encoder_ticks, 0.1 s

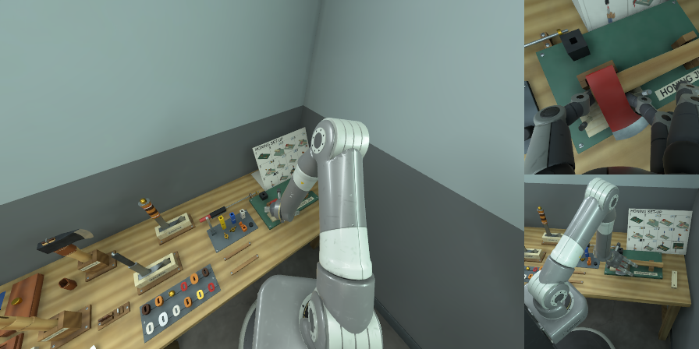R joints -3 47 15 130 33 -38 75, 565 128 56, 54 7 -84, 16 -99 3, 47, tips 0 -38 176, 30 111 168, 0 32 178, -30 110 167. Torso joints 808. Base. Camera 20 165 917, 68 7 -73, 10 -99 0
2019,2581,2219,3532,2426,1619,2906,47,0,-38,176,30,111,168,0,32,178,-30,110,167,808,0,0,2048

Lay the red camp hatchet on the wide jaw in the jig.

2023,2580,2220,3539,2426,1613,2911,33,0,-23,173,30,103,173,0,14,173,-30,103,172,808,0,0,2048
